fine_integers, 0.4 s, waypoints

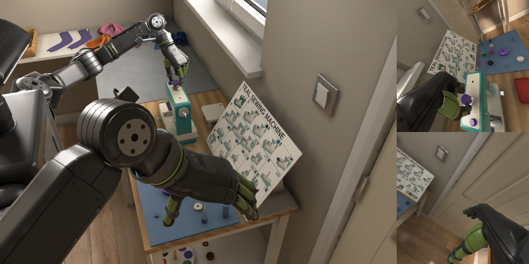R 361 -334 511, 0 0 -100, 100 0 0, 96, tips 15 -12 123, 21 106 124, 4 106 125, -13 107 122, -28 104 102. L 501 469 247, 0 1 -100, -51 86 1, 19, tips 15 -23 124, 15 -71 125, 7 -43 72, -10 -39 63, -22 -39 57. Base. Camera 261 -632 930, 22 73 -64, 96 -30 -1
36068,-33423,51057,-22218,-22187,11,9600,1497,-1194,12310,2111,10563,12425,395,10619,12531,-1254,10667,12163,-2815,10435,10223,50100,46906,24717,8348,-30273,-182,1918,1525,-2279,12439,1520,-7055,12534,658,-4337,7242,-994,-3929,6275,-2185,-3938,5675,0,0,0

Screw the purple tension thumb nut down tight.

35958,-33425,51091,-22223,-22191,-11,9600,1493,-1192,12310,2113,10562,12425,393,10618,12531,-1256,10666,12164,-2816,10434,10224,50111,46887,24770,15092,-27556,-92,1844,1541,-2313,12435,1519,-6987,12526,654,-4358,7396,-995,-3924,6537,-2162,-3930,5862,3,9,2
